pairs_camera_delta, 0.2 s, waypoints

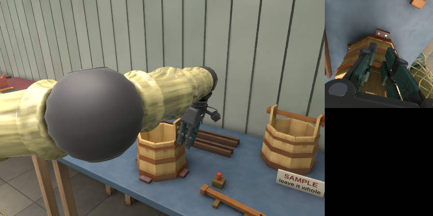R 84 113 827, -18 86 49, -55 33 -77, 20. Camera 563, -3 -93 -37

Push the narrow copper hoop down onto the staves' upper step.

position x=+1 y=+6 z=+2 rotation rx=+0.0 ry=+0.0 rz=-0.1
